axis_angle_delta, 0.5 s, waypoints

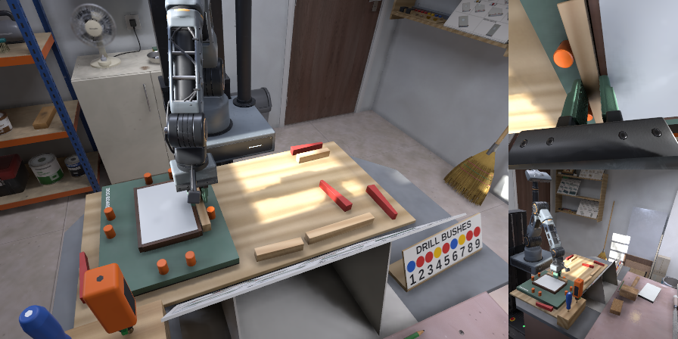R 403 -112 915, 0 0 -100, 0 -100 0, 19. Base. Camera 932 -168 1420, -72 28 -63, 35 94 1

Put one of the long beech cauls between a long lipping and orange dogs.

position: 0.0 0.0 -0.1; rotation: -0.34 -0.94 0.02 0.1; gripper: 3.4
base: 0.0 0.0 0.0
